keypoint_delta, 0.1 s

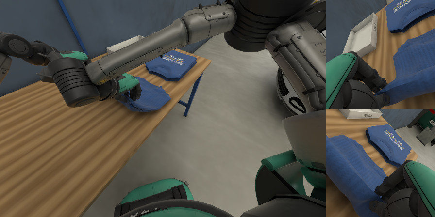R -120 296 284, 4 98 18, 26 -18 95, 1, tips 19 35 124, 21 53 126, 3 49 126, -13 47 122, -28 49 109. L -293 296 400, 6 98 17, -36 18 -92, 3, tips 14 -34 124, 22 -51 126, 3 -52 127, -13 -49 122, -28 -49 110. Base. Head -15 42. Camera 447, 3 78 62, 100 -4 0

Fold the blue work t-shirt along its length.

R486516483503498508501499500t502540478i497471485m503486491r500499499l500500500 L486515483504499508501499500t507457476i496528485m503516491r500501499l500499500 B500500500
